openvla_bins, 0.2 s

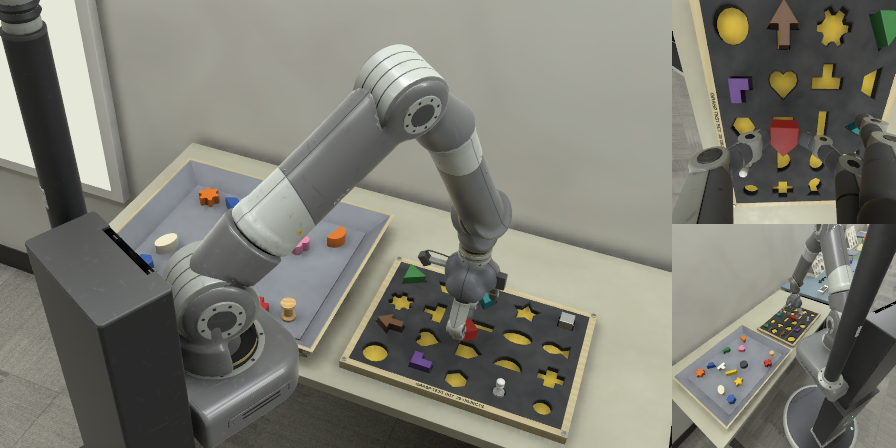R 249 190 1582, -1 75 66, 43 -59 68, 34, tips 0 -29 176, 30 100 174, 0 28 178, -30 100 174. Base. Camera 2042, 2 -77 -64

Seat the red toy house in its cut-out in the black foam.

137 140 133 128 122 125 31 128 128 128 128 128 128 128 128 128 128 128 128 128 128 128
